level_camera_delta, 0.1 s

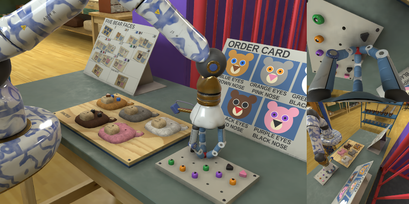R 142 460 749, 1 100 0, 82 0 57, 8, tips 0 -12 146, 11 6 146, -10 6 145. Base. Camera 488, 0 38 92, 100 0 0

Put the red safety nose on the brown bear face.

R500495500500500500492t500513493i483490489m516490490
